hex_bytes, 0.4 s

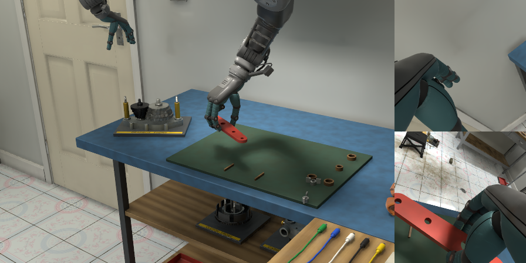R 50 559 1403, -1 100 2, -89 0 -45, 31, tips 15 21 124, 23 68 125, 7 67 125, -10 43 56. L -322 461 2059, 0 100 1, -70 1 -72, 96, tips 15 12 123, 21 -106 124, 4 -106 125, -13 -107 122. Base. Camera 1473, -2 38 92, 100 5 0

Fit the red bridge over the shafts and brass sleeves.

3D992170C829820E38D3D800800800800800800800800800800800800800800800800800800000800800800800800800800800800800800800800800800
